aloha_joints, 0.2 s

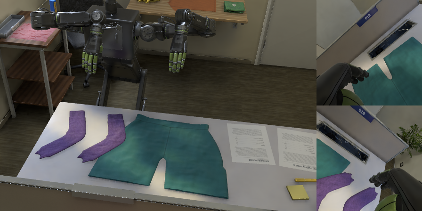R joints 114 11 -81 103 -101 99 -90, 425 47 1106, 0 0 -100, 100 0 0, 96, tips 15 -12 123, 21 106 124, 4 106 125, -13 107 122, -28 104 102. L joints 17 100 20 113 98 -86 26, 374 410 1141, 0 0 -100, -100 0 0, 96, tips 15 12 123, 21 -106 124, 4 -106 125, -13 -107 122, -28 -104 102. Torso joints 368. Base. Camera 1894 586 2027, -79 -13 -60, -19 98 4
[0.298, 1.741, 0.342, 1.967, 1.715, -1.500, 0.450, 1.00, 0.015, 0.012, 0.123, 0.021, -0.106, 0.124, 0.004, -0.106, 0.125, -0.013, -0.107, 0.122, -0.028, -0.104, 0.102, 1.989, 0.196, -1.416, 1.794, -1.766, 1.725, -1.575, 1.00, 0.015, -0.012, 0.123, 0.021, 0.106, 0.124, 0.004, 0.106, 0.125, -0.013, 0.107, 0.122, -0.028, 0.104, 0.102, 0.368, 0.000, 0.000, 0.000]

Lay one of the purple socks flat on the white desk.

[0.300, 1.745, 0.345, 1.973, 1.718, -1.502, 0.456, 1.00, 0.015, 0.012, 0.123, 0.021, -0.106, 0.124, 0.004, -0.106, 0.125, -0.013, -0.107, 0.122, -0.028, -0.104, 0.102, 1.990, 0.203, -1.413, 1.804, -1.764, 1.726, -1.572, 1.00, 0.015, -0.012, 0.123, 0.021, 0.106, 0.124, 0.004, 0.106, 0.125, -0.013, 0.107, 0.122, -0.028, 0.104, 0.102, 0.368, 0.020, 0.042, 0.000]
